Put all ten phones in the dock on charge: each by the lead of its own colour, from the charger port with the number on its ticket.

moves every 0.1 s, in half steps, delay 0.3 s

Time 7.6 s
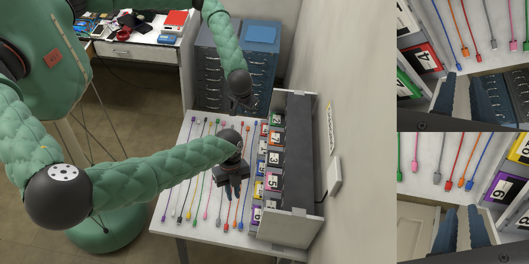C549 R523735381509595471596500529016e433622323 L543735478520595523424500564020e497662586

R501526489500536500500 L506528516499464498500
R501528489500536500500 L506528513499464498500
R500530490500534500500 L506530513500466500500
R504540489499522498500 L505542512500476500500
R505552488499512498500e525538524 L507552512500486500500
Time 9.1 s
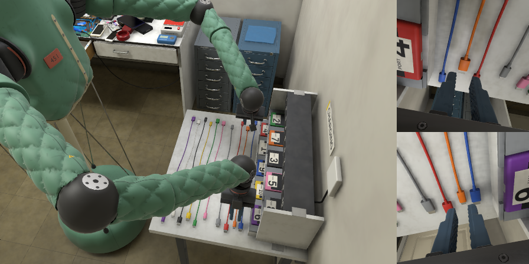C549 R525758374494595470598500480016e440638329 L548758485506595530402500520020e495677582

R500514518 L498528501
R501516520 L498528501
R500518518 L498524501
R499518511 L497518500
R498518504 L497512500
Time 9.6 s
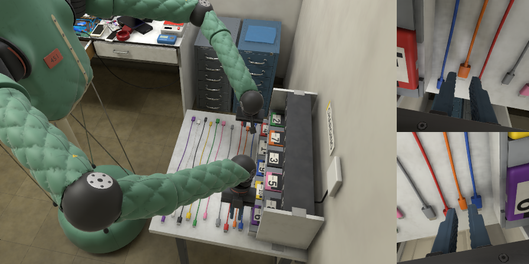C549 R526761377494595470598500480016e441639330 L548763486506595530402500520020e494679582

R497516500 L497508500
R497514500 L497506500
R498508501 L497504500
R499504498 L498502501
R496500493
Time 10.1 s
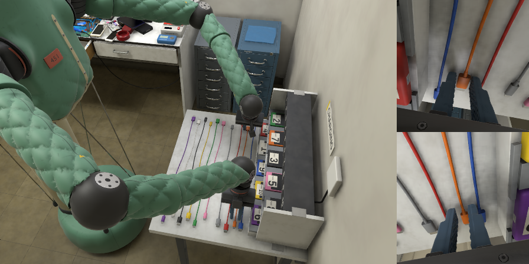C549 R526767379494595470598500480016e443643333 L548767485506595530402500520020e494681581

R495498488
R497496487
R497496487
R496496485 L498502501500498500500
R495498491
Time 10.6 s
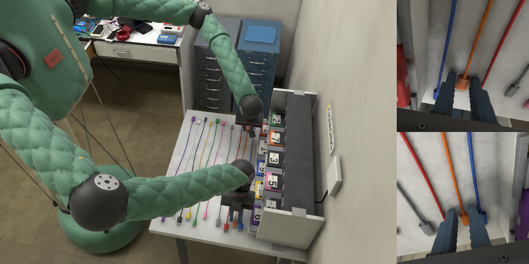C549 R526767377494595470598500480016e443644332 L548767485506595530402500520020e494681580

R496500495 L497502503500500500500
hold
hold
R498498501500500500484 L497502503500500500480
hold
hold
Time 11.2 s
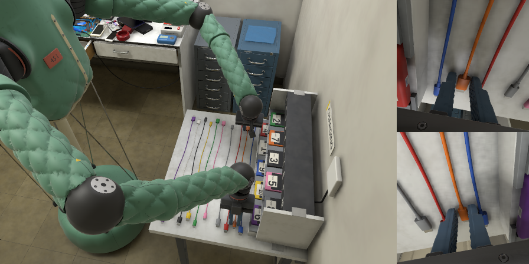C549 R525768374494595470598500480016e441644331 L548767485506595530402500520020e494681580

hold
R498496501 L498500501
R499482506500498500500 L497486497500502500500
R500464510500494500500 L498468494500506500500
R502444522500492500500e514478514 L495446494500508500500
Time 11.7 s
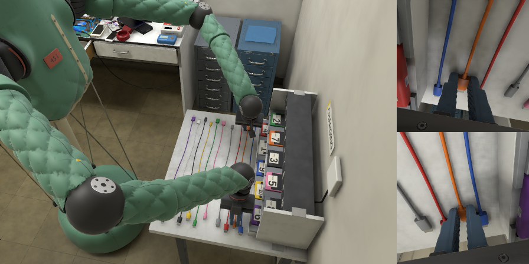C549 R525768374494595470598500480011e441644331 L548767485506595530402500520015e494681580

R503438532498488501500 L492434496500512500500
R507440543499478498500 L491436505500520500500
R508454553500468500500 L493450516500528500500
R512466558500464500500 L495462522500534500500
R513474562500462500500 L495466525500536500500
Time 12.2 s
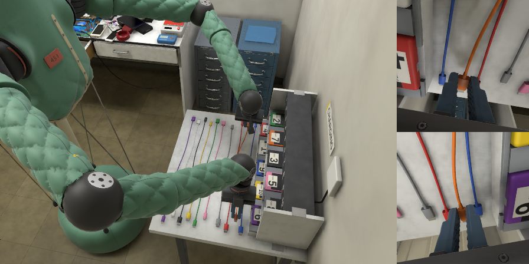C549 R527758378496595470599500486011e442638331 L547758484508595530403500526015e495676582

R512476565500462500500 L495468528500536500500
R512474565500462500500 L495468528500536500500
R513474562500464500500e531494537 L493470529500536500500
R511476564500464500500e529492538 L493470529500536500500e490480532
R511476566500462500500e528496537 L495468528500536500500
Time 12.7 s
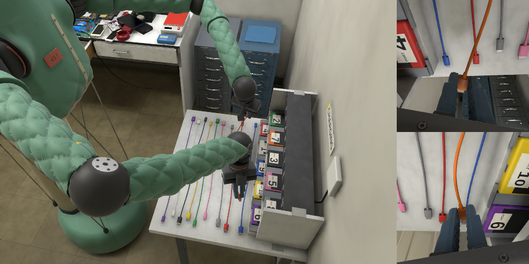C549 R530750394506595470598500519011e446633336 L546748489517595526415500553015e494669591

R508480563500462500500e524504532 L492474528501534502500
R513472562502462499500e526492538 L495464525500536500500
R510478562502464499500e525498536 L493470526500536500500
R510476565500464500500 L492470528500536500500
R511474564500462500500 L492466525500536500500
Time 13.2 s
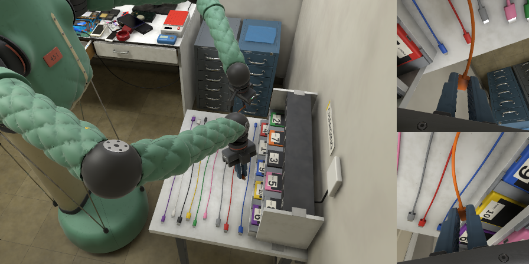C549 R534744411516595473586500551011e451628343 L545741497524595519438500578015e490661603

R510478562500462500500 L490472526500534500500
R509476560500464500500 L492470525500534500500
R510476562502464499500 L492470525500536500500
R511476564502462499500 L490468526500536500500
R510476562500464500500e523498541 L490468526500536500500
